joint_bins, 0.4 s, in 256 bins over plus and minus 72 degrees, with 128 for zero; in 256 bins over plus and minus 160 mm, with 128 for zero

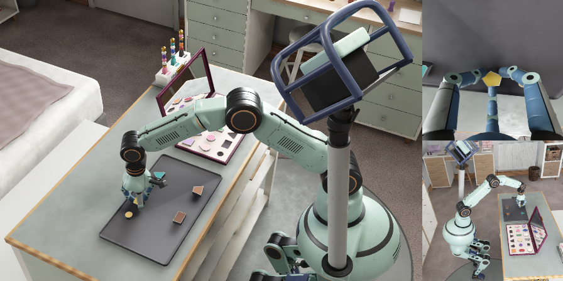R joints -25 39 72 -6 59 -41, 535 253 23, 1 0 -100, 37 93 0, 29, tips 0 -21 146, 19 10 146, -22 12 147. Torso joints 157. Base. Camera -97 1076 1272, 30 -66 -69, -90 -44 2

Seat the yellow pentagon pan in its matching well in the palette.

128 124 128 128 131 127 25 128 128 128 128 129 128 129 127 127 128 128 128 128
